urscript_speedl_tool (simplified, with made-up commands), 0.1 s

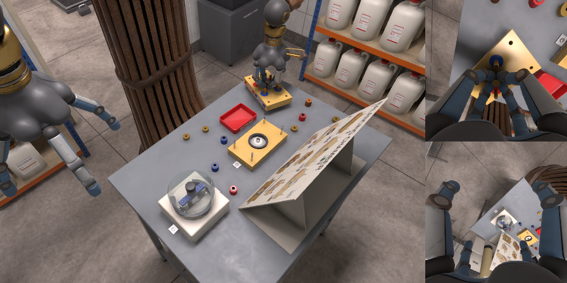R -309 444 339, 0 100 0, 72 0 69, 195, tips 0 -110 179, 109 0 179, 0 109 179, -109 0 179. L 181 747 891, 0 100 0, 40 -1 -92, 13, tips 0 16 178, 16 0 178, 0 -17 178, -17 0 178. Base. Camera 816, -4 78 63, 100 5 0

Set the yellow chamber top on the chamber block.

right: speedl(in_tool([0.000, 0.000, 0.000, 0.00, 0.00, 0.00]), a=5)
right: rq_move(0)
right: set_thumb([0.000, 0.000, 0.000])
right: set_index([0.000, 0.000, 0.000])
right: set_middle([0.000, 0.000, 0.000])
right: set_ring([0.000, 0.000, 0.000])
left: speedl(in_tool([-0.043, 0.071, -0.203, -0.01, 0.00, 0.78]), a=5)
left: rq_move(255)
left: set_thumb([0.000, 0.000, 0.000])
left: set_index([0.000, 0.000, 0.000])
left: set_middle([0.000, 0.000, 0.000])
left: set_ring([0.000, 0.000, 0.000])
set_base([0.000, 0.000, 0.00])
